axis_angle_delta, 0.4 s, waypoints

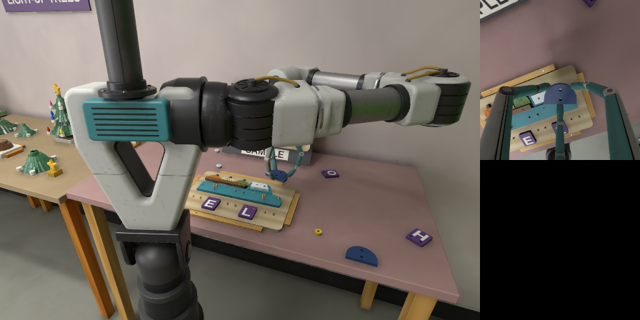R 349 -294 82, 0 -1 -100, -93 -36 1, 49, tips 0 -30 199, 27 16 199, -27 16 199. Base. Camera -444 -214 546, 88 5 -47, 5 -100 -1

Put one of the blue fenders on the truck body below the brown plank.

position: 0.3 18.5 -0.6; rotation: 0.03 0.00 1.00 19.7; gripper: 3.4; thumb: 0.0 0.6 -0.1; index: -0.8 -0.3 -0.2; middle: 0.9 -0.5 -0.2
base: 0.0 0.0 0.0
